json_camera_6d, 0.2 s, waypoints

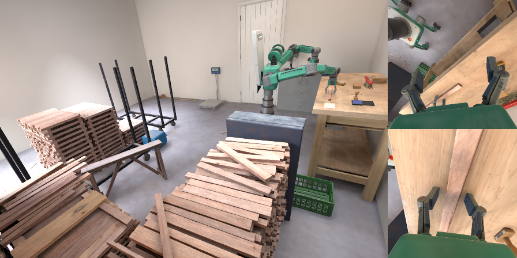R 1387 -370 1959, 11 89 43, 84 15 -53, 55. L 1375 -674 2226, 11 90 43, 91 -27 33, 116. Base. Camera 1568, -11 -89 -43
{"right": {"position": [1.387, -0.370, 1.959], "rotation": [0.535, -0.421, 0.732, 0.837, 0.149, -0.526], "gripper": 0.055}, "left": {"position": [1.375, -0.674, 2.226], "rotation": [-0.410, -0.351, 0.842, 0.905, -0.272, 0.327], "gripper": 0.116}, "base": [0.000, 0.000, 0.000]}

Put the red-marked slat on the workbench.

{"right": {"position": [1.379, -0.401, 1.947], "rotation": [0.536, -0.421, 0.732, 0.837, 0.150, -0.526], "gripper": 0.069}, "left": {"position": [1.375, -0.674, 2.226], "rotation": [-0.409, -0.351, 0.842, 0.905, -0.272, 0.327], "gripper": 0.116}, "base": [0.000, 0.000, 0.000]}
